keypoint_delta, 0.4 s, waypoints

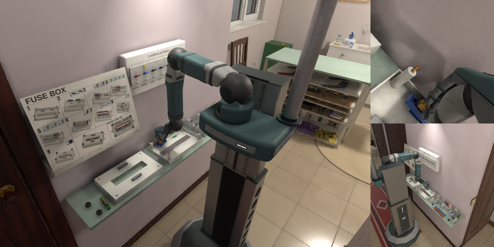R -126 894 1138, 1 98 19, -75 -12 65, 5, tips 13 37 124, 21 56 125, 5 58 125. Base. Camera 936, 1 56 83, 100 -3 0

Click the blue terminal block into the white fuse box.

R502501497496500504503501497t503514496i499492497m499496498 B500500500
